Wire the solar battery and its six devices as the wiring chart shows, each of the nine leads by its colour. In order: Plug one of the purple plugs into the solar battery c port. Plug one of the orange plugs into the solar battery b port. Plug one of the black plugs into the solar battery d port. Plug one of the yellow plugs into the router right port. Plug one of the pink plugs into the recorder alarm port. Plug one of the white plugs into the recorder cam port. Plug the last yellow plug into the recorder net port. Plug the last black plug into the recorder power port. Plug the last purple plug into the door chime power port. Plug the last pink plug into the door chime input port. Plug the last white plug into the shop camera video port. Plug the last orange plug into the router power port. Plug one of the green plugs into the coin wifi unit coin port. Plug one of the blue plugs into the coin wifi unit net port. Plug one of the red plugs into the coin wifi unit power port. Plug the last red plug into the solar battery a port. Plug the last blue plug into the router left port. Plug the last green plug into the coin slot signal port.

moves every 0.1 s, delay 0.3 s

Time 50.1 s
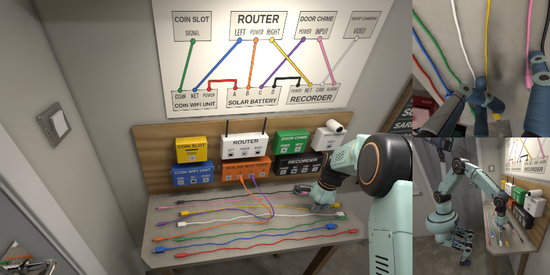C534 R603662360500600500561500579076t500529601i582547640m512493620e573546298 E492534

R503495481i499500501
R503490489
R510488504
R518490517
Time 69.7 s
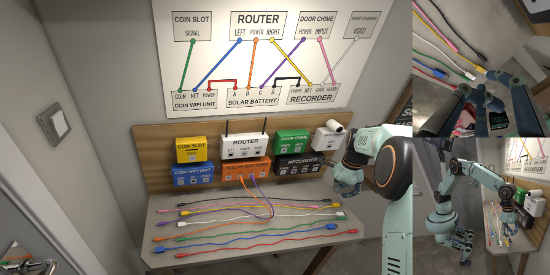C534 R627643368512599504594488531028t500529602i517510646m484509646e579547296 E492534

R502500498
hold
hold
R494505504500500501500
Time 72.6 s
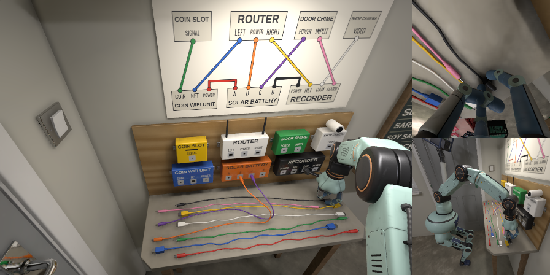C534 R618660372505600502593494537029t500529602i517509647m483510646e580557303 E492534

hold
hold
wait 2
Ri491495499m509495499
Ri489494497m511494497
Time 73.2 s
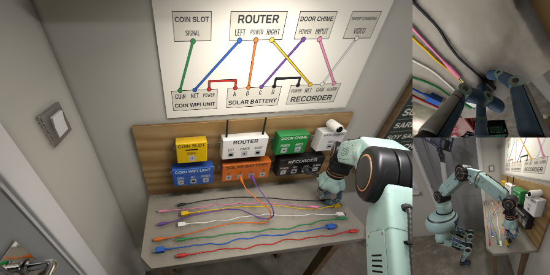C534 R618660372505600502593494537029t500529602i517509647m483510647e580557303 E492534

Ri488494496m512494496
Ri490495495m510494495
Ri489494494m511494494
Ri487495493m513494493
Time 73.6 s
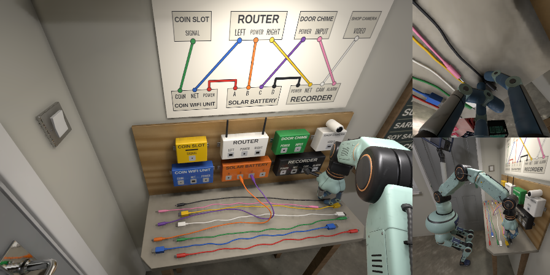C534 R618660372505600502593494537019t500529602i511506646m489506646e580557303 E492534

Rt500499498i485496492m515496491
Ri483499491m517498490
Ri481501489m519501489
Ri480502489m520502489
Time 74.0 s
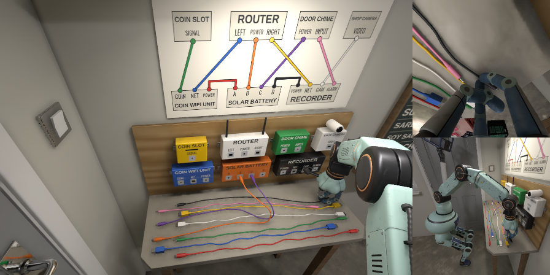C534 R618660372505600502593494537012t500528602i507500644m493500644e580557303 E492534

hold
hold
R500491499
R499481498500499500500
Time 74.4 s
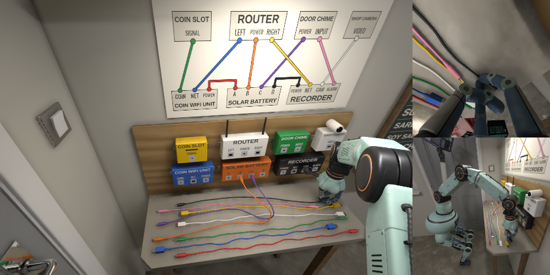C534 R618660372505600502593494537011t500528600i506502644m493502644e580557303 E492534

R496471498500496500500
R492466498500492500500
R487467498500487500500
R483469498500482499500
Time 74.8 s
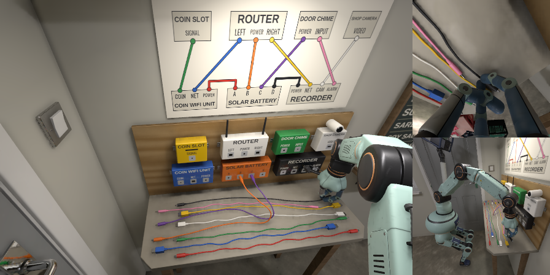C534 R618656372505600502592494538012t500528600i506503645m493503645e579554301 E492534

R478476496500481499500
R473482495500482500500
R469488494500482500500
R466493493500482500500
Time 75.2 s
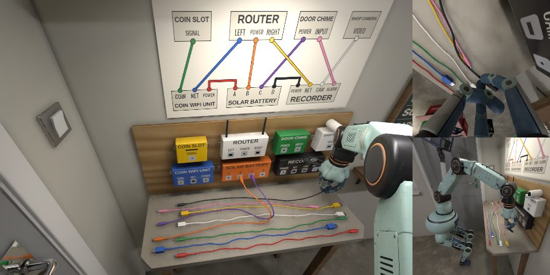C534 R612642371506600504584493554012t500528600i506504645m493503645e575545297 E492534

R464495492500481500500
R465495493500482500500
R465495493500482500500
R465495493500482500500
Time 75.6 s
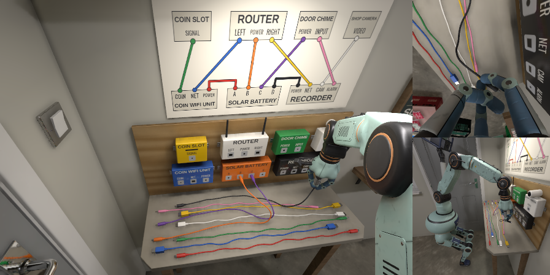C534 R599636368505600506565492575012t500528600i506504645m493503645e567537291 E492534

R465495492500481500500
R465495493500481500500
R465496493500482501500
R466498493500482501500
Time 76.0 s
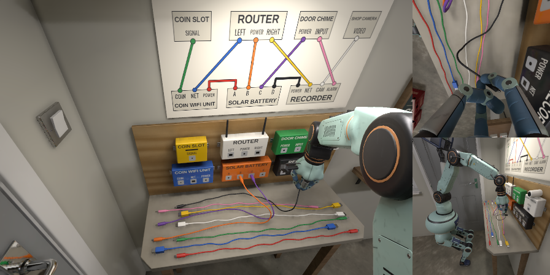C534 R583634365504600507542492591012t500527600i506504645m493503645e560531286 E492534

R467500493500481500500
R469502496500482500500
R472504506500484501500
R476505516500487501500
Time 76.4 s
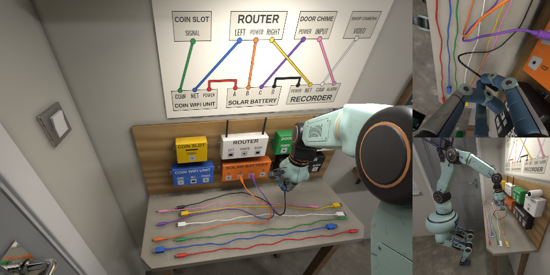C534 R568632362501600508514491599012t500528600i506504645m493503645e555527282 E492534

R483505521500492500500
R492503520500497500500
R498501512
R500500504
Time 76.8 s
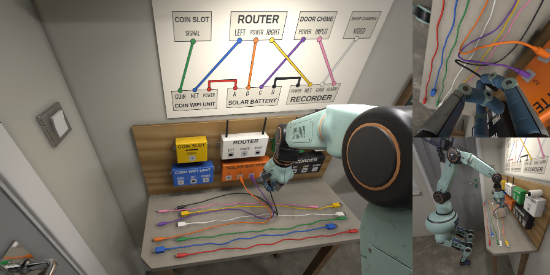C534 R556634364499600509490491599012t500528600i506504645m493503645e551528283 E492534

hold
hold
hold
R502503502500499500500
